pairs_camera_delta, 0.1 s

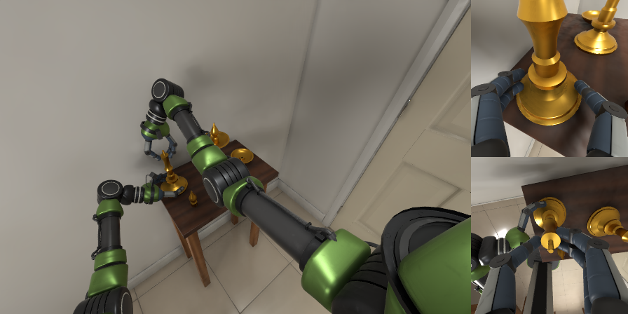R -270 -8 741, 0 74 67, 83 -38 42, 23, tips 0 -21 146, 12 20 147, -12 19 147. L -270 113 841, 41 -19 89, 85 42 -30, 79, tips 0 49 145, 12 -46 147, -12 -49 146. Base. Camera 1478, 0 -74 -67

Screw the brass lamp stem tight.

R: position x=+0 y=+0 z=+1 rotation rx=-0.1 ry=+14.5 rz=+13.1 grip=-17 thumb thumb_x=+0 thumb_y=+0 thumb_z=-1 index index_x=+0 index_y=-2 index_z=-1 middle middle_x=+0 middle_y=-1 middle_z=-1 | L: position x=+0 y=+3 z=+2 rotation rx=-0.3 ry=-0.1 rz=+0.1 grip=-1 thumb thumb_x=+0 thumb_y=+0 thumb_z=+0 index index_x=+0 index_y=+0 index_z=+0 middle middle_x=+0 middle_y=+2 middle_z=+0
